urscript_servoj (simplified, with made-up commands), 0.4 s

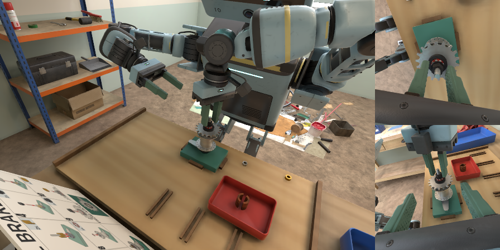R joints 130 69 -94 124 -27 43 -63, 416 -126 219, -2 94 -34, 100 2 1, 74. L joints 161 13 -113 106 -53 71 142, 414 14 165, -1 0 -100, 90 -44 -1, 28. Torso joints 359. Base. Camera 874 200 495, -70 -40 -59, -53 84 6
right: servoj([2.2746, 1.2103, -1.6420, 2.1556, -0.4721, 0.7432, -1.1069])
right: rq_move(85)
left: servoj([2.8080, 0.2250, -1.9679, 1.8414, -0.9173, 1.2406, 2.4706])
left: rq_move(190)
set_torso([0.359])
set_base([0.000, 0.000, 0.0000])

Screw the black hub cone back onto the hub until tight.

left: rq_move(255)
